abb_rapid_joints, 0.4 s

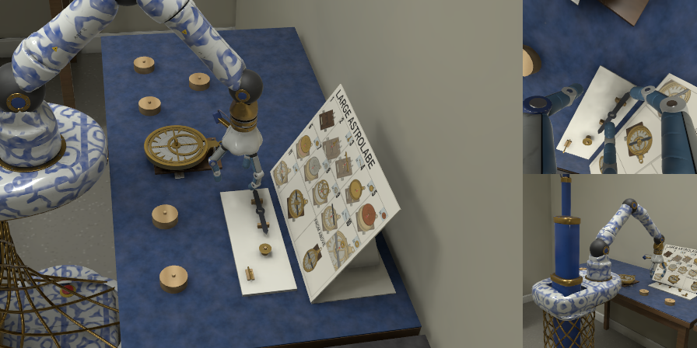R joints -2 39 -16 100 15 43 -22, 531 -84 88, -1 -1 -100, 100 1 -1, 75, tips 0 -52 147, 36 21 147, -37 21 147. Torso joints 531. Base. Camera 265 -1357 1266, 18 72 -67, 98 -19 6
MoveAbsJ [-2.4,39.0,-16.5,100.0,14.5,43.4,-21.7], vmax, fine, tool0;
g_MoveTo 74.6;
Set_thumb [0.0,-51.7,146.9];
Set_index [36.2,20.8,146.9];
Set_middle [-36.8,21.1,146.9];
Set_torso [531.1];
Set_base [0.0,0.0,0.0];

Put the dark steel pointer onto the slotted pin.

MoveAbsJ [4.6,47.6,-15.6,86.5,15.0,47.7,-25.9], vmax, fine, tool0;
g_MoveTo 48.3;
Set_thumb [0.0,-33.8,147.0];
Set_index [25.7,15.2,146.9];
Set_middle [-25.3,14.6,146.9];
